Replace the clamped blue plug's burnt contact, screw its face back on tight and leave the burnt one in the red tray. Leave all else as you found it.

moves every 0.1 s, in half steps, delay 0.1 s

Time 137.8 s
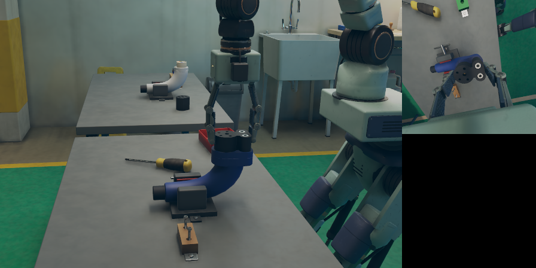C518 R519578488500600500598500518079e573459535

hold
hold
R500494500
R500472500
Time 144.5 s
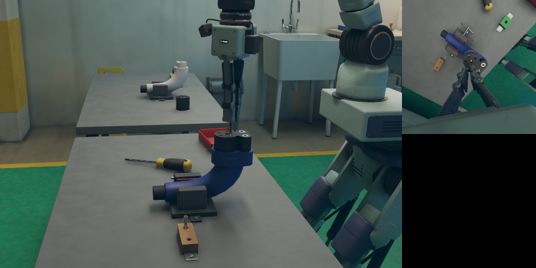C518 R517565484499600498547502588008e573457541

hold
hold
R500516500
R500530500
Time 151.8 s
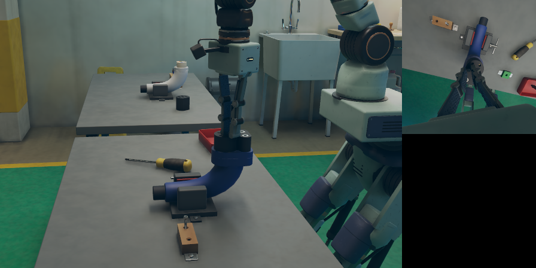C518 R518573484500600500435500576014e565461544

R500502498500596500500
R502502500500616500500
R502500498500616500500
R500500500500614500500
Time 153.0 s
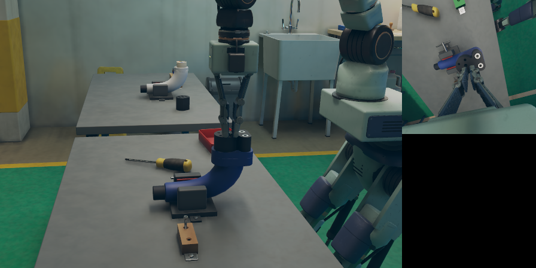C518 R518573484500600500600500499008e574459533

R500500500500616502500
R500500500500616502500
R500500498500616500500
R500500498500614500500
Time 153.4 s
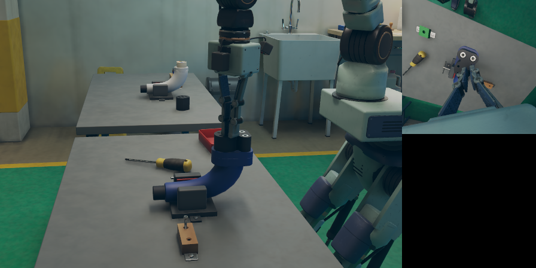C518 R518573484499600500563500423008e578459530

R500500498500614500500
R500500500500616500500
R500500500500618502500e522504474
R500500498502616502500
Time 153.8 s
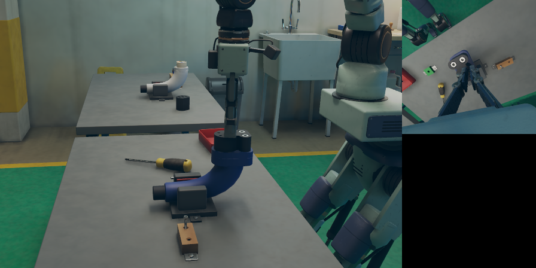C518 R518573484500600500483500401008e580460526

R500500498502616502500
R500500498500616500500
R500500498500616500500
R500500498500614502500
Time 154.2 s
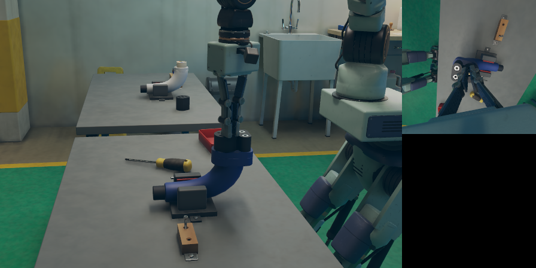C518 R518573484500600500413500450008e584461520

R500500498502616502500
R500500498500616500500
R500500498500616500500
R500500498500616502500
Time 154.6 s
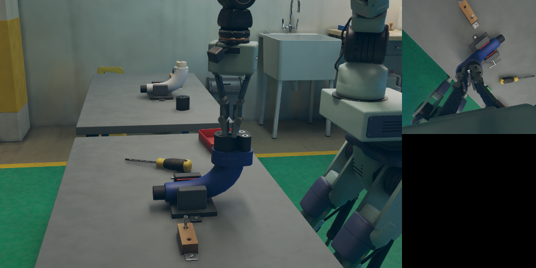C518 R518573484501600500406501533008e588463515

R500500498500608502500
R500498498500566500500
R500498498500524500500
hold
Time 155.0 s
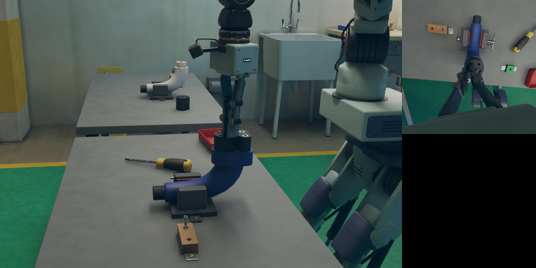C518 R518573484500600500451500587008e591465510

hold
hold
R500498498500450500510
R500498498500402500506
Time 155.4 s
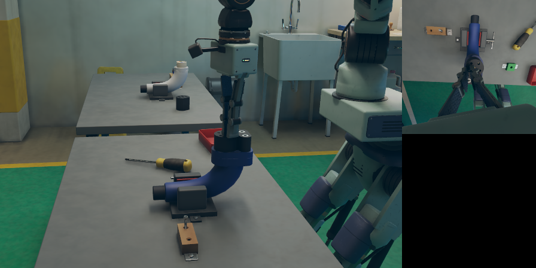C518 R518573484500600500450500586008e592465510

R500498498500382498500e484488526
R500500502500382498500
R502502502500384498500
R500500502500384500500
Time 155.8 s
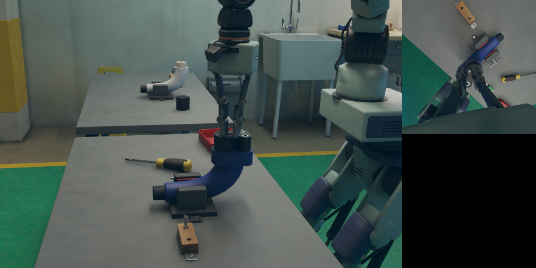C518 R518573483500600500402500518014e588463515

R500500500500386500500
R500502500500384500500
R500500500502386498500
R500502500502386498500
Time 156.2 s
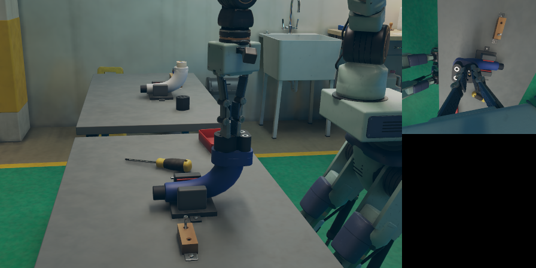C518 R518573484500600500423500437014e584461521

R500502500500384498500
R502502502500384498500
R502502500500384500500
R500502500500386500500e490498514
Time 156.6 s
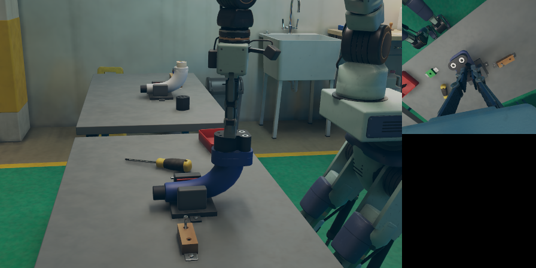C518 R518573484500600501498501400014e580460526

R500502500500386498500
R500502500500384498500
R500502500500384498500
R500502500500384500500
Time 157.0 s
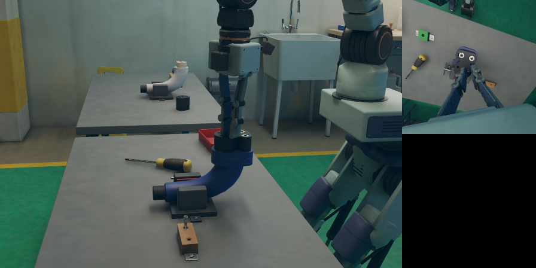C518 R518573484500600500575500434014e578459530

R500502500500386500500
R500502500500386500500
R500502502500384498500
R500502502500384498500
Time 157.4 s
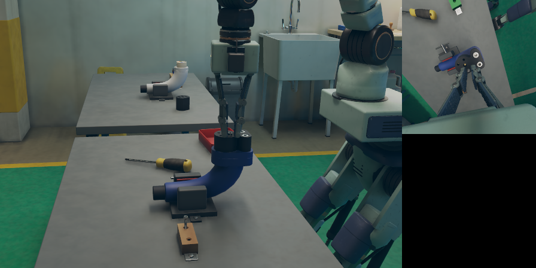C518 R518573484500600500599500513014e574459534

R500502500500384500500
R500502498500386500500e488502512
R500502498500384500500
R500502500500386498500
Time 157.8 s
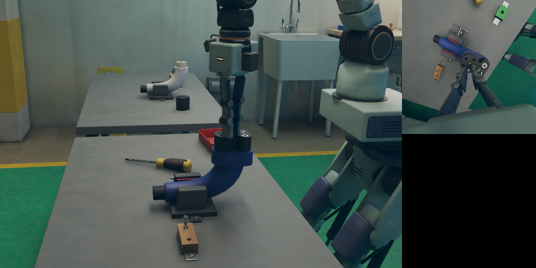C518 R518573484500600500554500584014e571459538

R500502500500384498500
R500502500498384500500
R500502500498384500500
R500502500500392500500
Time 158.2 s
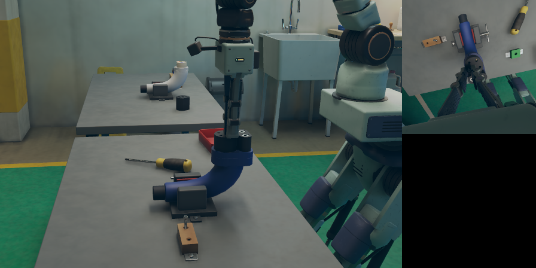C518 R518573484500600500471500596014e567460542

R498502498500432498500
hold
hold
hold
